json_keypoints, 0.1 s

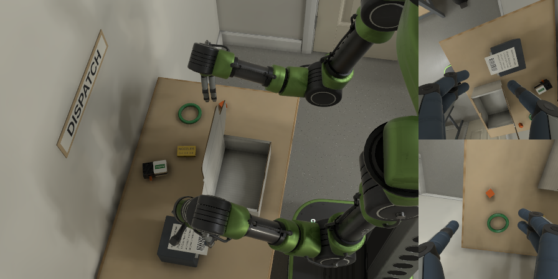R 533 -297 1003, 0 0 -100, -15 99 0, 100, tips 0 -59 145, 12 58 147, -12 58 147. L 492 222 1111, 0 0 -100, 87 -50 0, 64, tips 0 41 146, 12 -39 146, -12 -39 146. Base. Camera 284 647 2437, 14 -46 -88, -99 -12 -9
{"right": {"points": [533.0, -296.9, 1122.9, 541.8, -356.5, 1003.2, 524.3, -238.1, 1002.7], "thumb": [0.0, -59.1, 145.3], "index": [11.5, 57.6, 146.9], "middle": [-11.5, 57.6, 146.9]}, "left": {"points": [492.6, 222.4, 1231.4, 528.6, 201.4, 1111.3, 456.1, 243.0, 1111.4], "thumb": [0.0, 41.2, 145.6], "index": [11.5, -39.5, 146.5], "middle": [-11.5, -39.5, 146.5]}, "base": [0.0, 0.0, 0.000]}

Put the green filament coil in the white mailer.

{"right": {"points": [533.1, -297.6, 1122.7, 541.9, -357.3, 1002.8, 524.4, -238.4, 1002.6], "thumb": [0.0, -58.7, 145.8], "index": [11.5, 58.0, 146.9], "middle": [-11.5, 58.0, 146.9]}, "left": {"points": [492.5, 221.4, 1231.5, 528.8, 200.6, 1111.4, 456.1, 242.3, 1111.5], "thumb": [0.0, 40.7, 145.1], "index": [11.5, -39.8, 146.5], "middle": [-11.5, -39.8, 146.5]}, "base": [17.7, 33.2, -0.039]}
